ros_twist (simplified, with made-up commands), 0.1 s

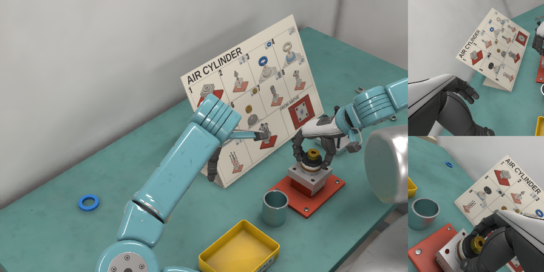R 514 -99 103, 0 0 -100, 91 41 0, 42, tips 15 18 124, 24 76 126, 6 75 125. L 526 191 231, 0 0 -100, -96 28 0, 63, tips 15 -8 125, 21 -86 126, 4 -86 126. Base. Camera -159 618 1005, 64 -40 -66, -52 -85 0

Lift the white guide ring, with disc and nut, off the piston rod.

right_twist: {linear: {x: 0.004, y: -0.003, z: 0.020}, angular: {x: 0.00, y: 0.00, z: 0.00}}
right_gripper: {position: 0.027}
right_thumb: {thumb_x: 0.000, thumb_y: 0.000, thumb_z: 0.000}
right_index: {index_x: 0.000, index_y: 0.000, index_z: 0.000}
right_middle: {middle_x: 0.000, middle_y: 0.000, middle_z: 0.000}
left_twist: {linear: {x: 0.000, y: 0.000, z: 0.000}, angular: {x: 0.00, y: 0.00, z: 0.00}}
left_gripper: {position: 0.064}
left_thumb: {thumb_x: 0.000, thumb_y: 0.000, thumb_z: 0.000}
left_index: {index_x: 0.000, index_y: 0.000, index_z: 0.000}
left_middle: {middle_x: 0.000, middle_y: 0.000, middle_z: 0.000}
cmd_vel: {linear: {x: 0.000, y: 0.000}, angular: {z: 0.00}}
